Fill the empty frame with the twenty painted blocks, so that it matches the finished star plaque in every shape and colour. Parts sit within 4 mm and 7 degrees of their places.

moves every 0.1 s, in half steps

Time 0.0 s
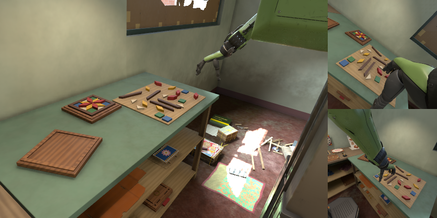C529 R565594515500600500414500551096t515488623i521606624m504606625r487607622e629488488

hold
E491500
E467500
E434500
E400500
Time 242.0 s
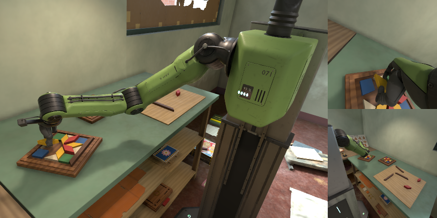C529 R404635405496600499442498581013t517527607i518566608m506545565r490542557e478598431

hold
hold
hold
hold
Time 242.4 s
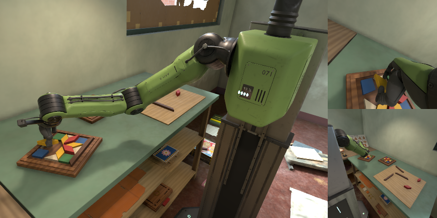C529 R404635406496600500442498581013t517527607i518566608m506545565r490542557e478598432

R501502506502502500500
R501504514
R501510516502502502500
R500516512
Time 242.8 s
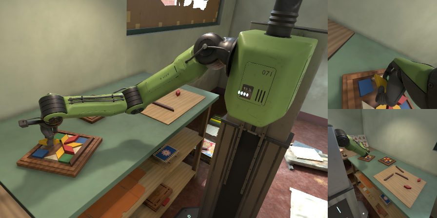C529 R404636408495600501443497582013t517527607i518566608m506545565r490542557e478598433

R501522506
R500524502
R500522500
R500518500498500500500
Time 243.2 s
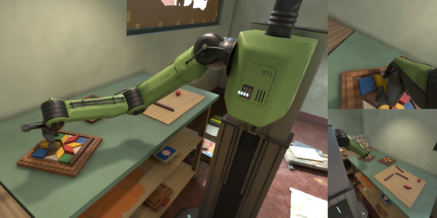C529 R403641409495600500443497582013t517527607i518566608m506545565r490542557e479600433

R500514498
R502510500
R500506500
hold
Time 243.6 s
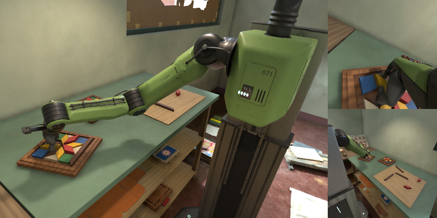C529 R404643409495600500443497582013t517527607i518566608m506545565r490542557e480600433

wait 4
R502500498
hold
hold
hold
Rt499501499i500497499
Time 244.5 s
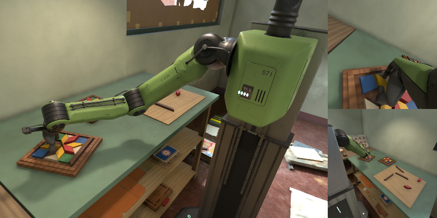C529 R404643408495600499443498582013t517527607i518566608m506545565r490542557e480600433

Rt499500500i500499500
Rt500498500i500502500
Rt500497501i500503500
Rt500496500i499505500m500500501r500500501
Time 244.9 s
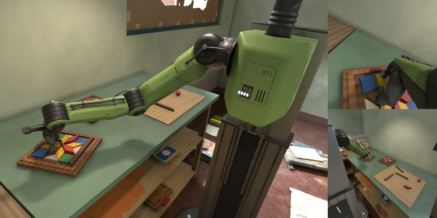C529 R404643408495600500443498582014t517526607i517566608m506545565r490542557e480600433

Rt500498500m500499505r500499504
Rt500499499i500502499m500499507r500499505
Rm500499507r500499506
R500496500r500499505
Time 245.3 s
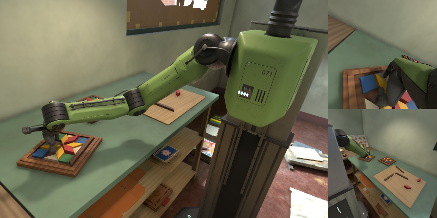C529 R404643408495600500443498582018t517524606i517570608m506544572r490541562e480600433

R500492500m500500502
R500486500m500500501
R502482500502500500500m500500501
R490480510504500497500
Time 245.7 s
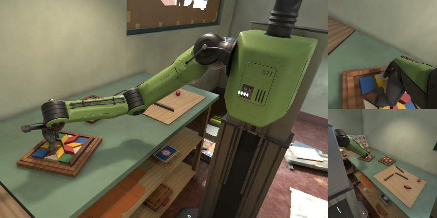C529 R404641408495600500443497582018t517524606i517570607m506543574r490540566e480600433

R471480530505502495500
R449482554507504493500
R436486575508504490500
R429490590506502491500
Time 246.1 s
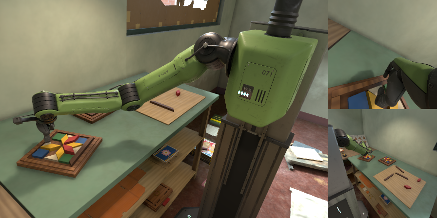C529 R395637418500600505444496583018t517524606i517570607m506543574r490540566e474593432

R429492599503500493500
R433492602499498496500
R441492598496496499500
R451494588494496501500
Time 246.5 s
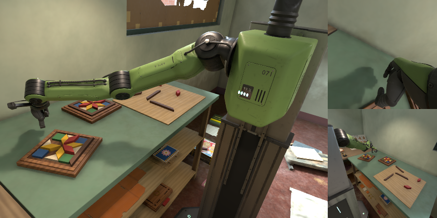C529 R381636438505600505443499582018t517524606i517570607m506543574r490540566e466581430

R463494576495494505500
R477496551497496505500
R490498524
R497500507500500502500
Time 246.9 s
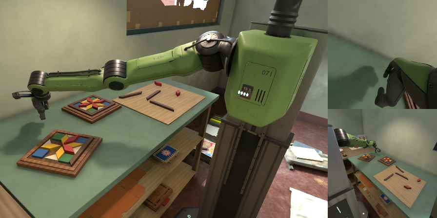C529 R376635449503600501441501581018t517524606i517570607m506543574r490540566e463573431

hold
hold
B500500498
B500500491
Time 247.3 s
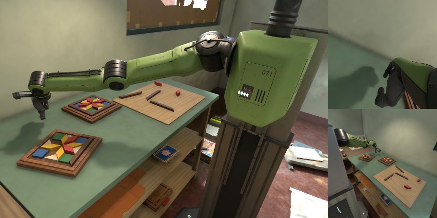C529 R376635450503600502441500581018t517524606i517570607m506543574r490540566e463574431

B500500481
B500500469
R501500504 B500500459
B500500450
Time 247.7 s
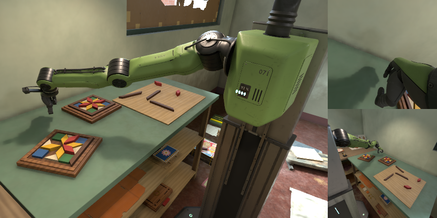C529 R379635462503600502446500584018t517524606i517570607m506543574r490540566e465574440

B500500442
B500500434
R501500502 B500500428
B500500423
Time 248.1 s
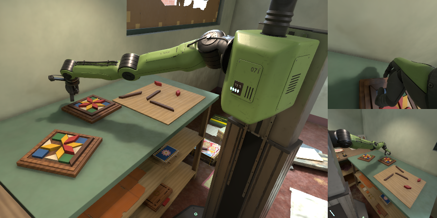C529 R393635502503600501464500593018t517524606i517570607m506543574r490540566e473574462

R501498502 B500500418
B500500416
B500500415
R502500499 B500500415
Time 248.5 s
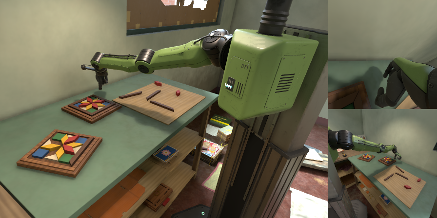C529 R421635545503600500487500599018t517524606i517570607m506543574r490540566e489573487

B500500416
B500500418
B500500422
B500500427
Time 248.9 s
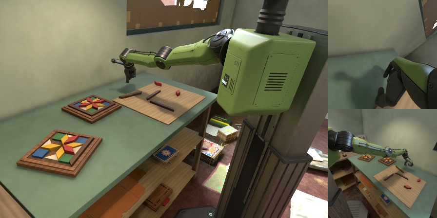C529 R457635580503600499510500599018t517524606i517570607m506543574r490540566e510573508

B500500434
B500500442
R499498497 B500500450
R498498496 B500500460
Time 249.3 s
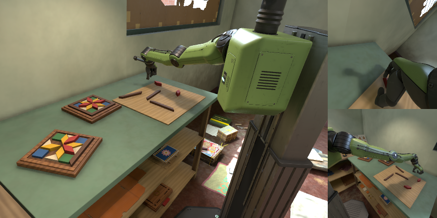C529 R489635600503600499527500596018t517524606i517570607m506543574r490540566e527573519

B500500469
R496500498 B500500480
B500500490
R497500497
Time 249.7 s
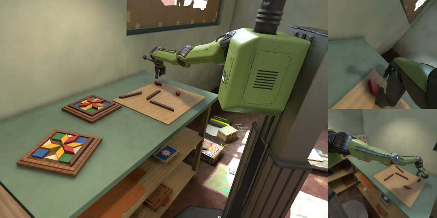C529 R501635605503600499533500594018t517524606i517570607m506543574r490540566e535574523

hold
hold
R500498500
hold
hold
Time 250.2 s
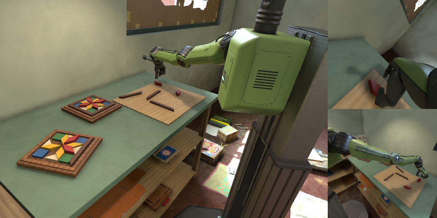C529 R500635605503600499533500594018t517524606i517570607m506543574r490540566e535574523

R498510499t500498500i500502500
R498520499501498503500e497502497
R498528499500496504500
R500528500
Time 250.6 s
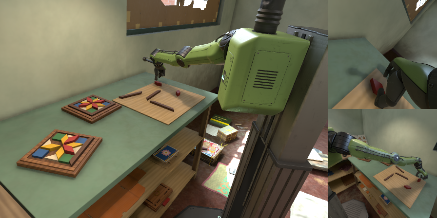C529 R500638605501600499532500595021t517522606i517572607m506543574r490540566e534574522

R502532496501498503500e496506494
R498526499503498503500
R500516500503500503500
R501514498501500503500
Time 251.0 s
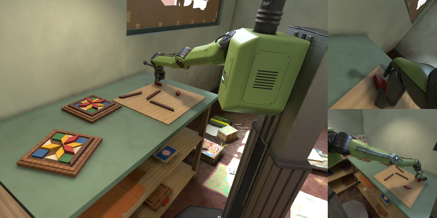C529 R500644605499600500531500595021t517522606i517572607m506543574r490540566e533575521

R500506500
hold
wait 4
R502500501
hold
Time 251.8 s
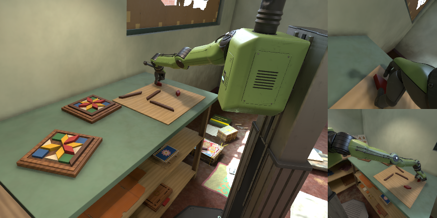C529 R500645605498600500531500595021t517522606i517572607m506543574r490540566e533575521

hold
hold
Rt500505500i500495500
hold
Ri500495500
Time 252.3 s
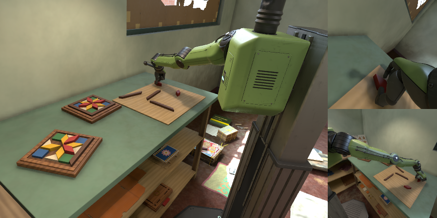C529 R500645605498600500531500595015t517526606i517568608m506543574r490540566e533575521

Rt500502500i500495500
Ri500495500
Rt500502500i500495500
Rt500499499i500499499
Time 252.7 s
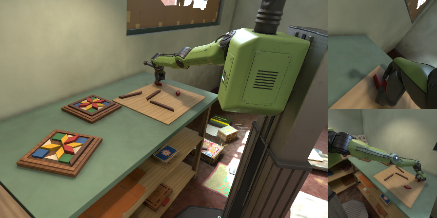C529 R500645605498600501531500595013t517526607i517565608m506543574r490540566e533575521

Rt500502498i500497498m500500497r500500498
Rr500500497
Rt501504499i501496499m500500497
Rm500500497r500500497
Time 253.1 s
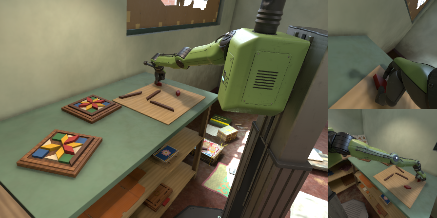C529 R500645605498600501531500595012t518527606i518565608m506543571r490540563e533575521

Rt500503499m500500497r500500497
Rm500500497
R500496500m500500497r500500497
R500484500e500484500
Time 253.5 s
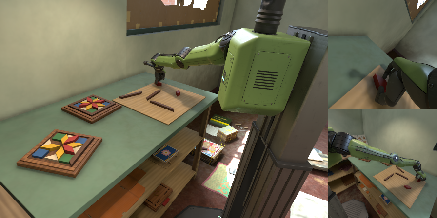C529 R500644605498600500531500595012t518527607i518565608m506544567r490540559e533575521

R500468500m500500497r500501498e500468500
R501450498e502456501
R501442498e502452501
R501444498m500501499r499501499e502450501
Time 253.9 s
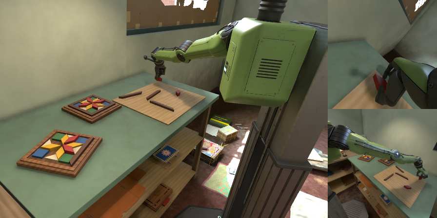C529 R500635605499600500531500595012t518527607i518565608m506544565r490541558e533567521

R501450498e500452500
R501452498e500454500
R501454498e500454500
R501462498e499456497
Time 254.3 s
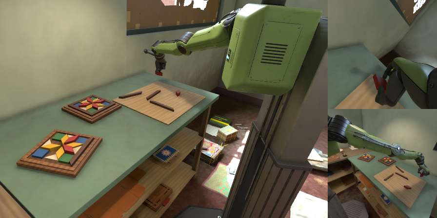C529 R500624605499600500531500595013t518527607i518565608m506545564r489542557e533557522

R501478498e499470497
Re501488498
hold
hold
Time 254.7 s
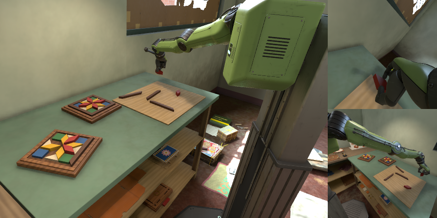C529 R500623605498600500531500595013t518527607i518565608m506545564r489542557e533553521

hold
R501498498500504500500
R503504484497516501500
R507514466495530502500
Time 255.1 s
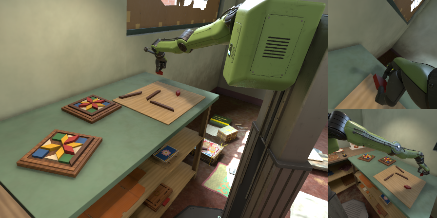C529 R501624603498600499538501593013t518527607i518565608m506545564r489542557e533554521

R509520447493546501500
R512522435496556500500
R515524423498562499500
R517524418502566496500e499534478
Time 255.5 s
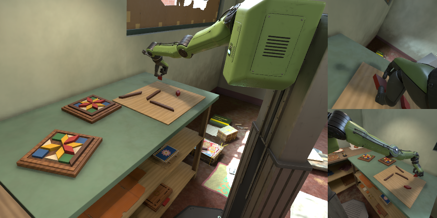C529 R503628590497600498571503571013t518527607i518565608m506545564r489542557e534560518

R517522418502564495500
R514522421505560494500
R511516432508550493500
R510512443508540493500
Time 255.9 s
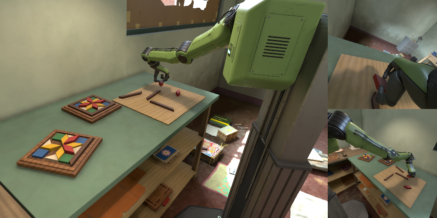C529 R506633575501600504592497538013t518527607i518565608m506545564r489542557e533566513

R508506467504524495500
hold
hold
hold
hold
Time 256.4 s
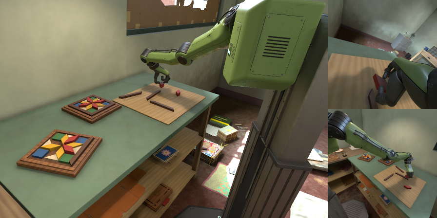C529 R507633572503600504595496531013t518527607i518565608m506545564r489542557e533568512

hold
B500500504
B500500512
B500500523
R497498497 B500500533
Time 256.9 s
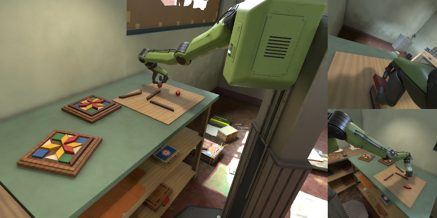C529 R502633570503600504594496534013t518527607i518565608m506545564r489542557e530567511

B500500542
B500500550
R498500499 B500500558
B500500565
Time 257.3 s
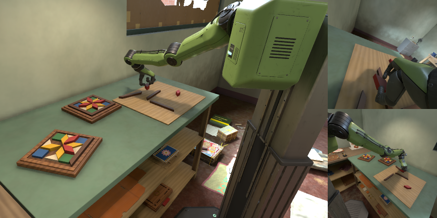C529 R480633556502600505588496547013t518527607i518565608m506545564r489542557e516568502

B500500571
B500500576
R500498497 B500500580
B500500584
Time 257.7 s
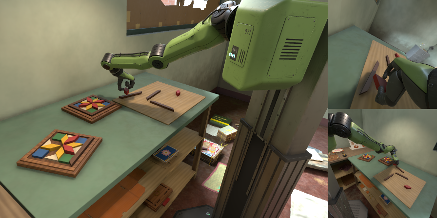C529 R452633531501600505577496564013t518527607i518565608m506545564r489542557e498568485

B500500586
B500500587
B500500587
B500500587
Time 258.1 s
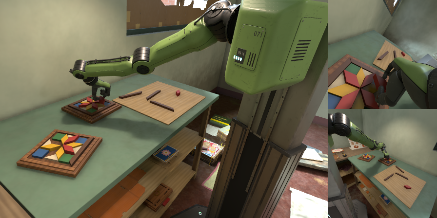C529 R429633499500600505561496579013t518527607i518565608m506545564r489542557e482568461

B500500585
B500500580
R500500500 B500500576
B500500570
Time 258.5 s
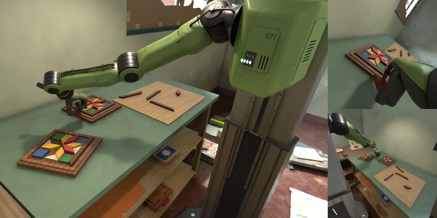C529 R412633459499600505541496591013t518527607i518565608m506545564r489542557e473568435

B500500565
B500500558
B500500550
R500500502 B500500541
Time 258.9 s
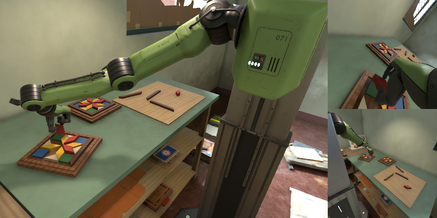C529 R405633424498600505522496597013t518527607i518565608m506545564r489542557e470568416

B500500532
B500500523
R498498502 B500500513
R498500504
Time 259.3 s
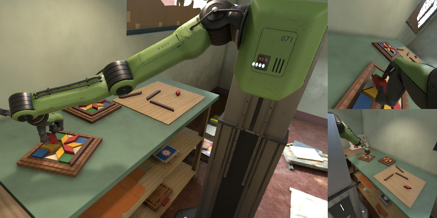C529 R405633411498600505515496599013t518527607i518565608m506545564r489542557e470568408

hold
hold
hold
hold
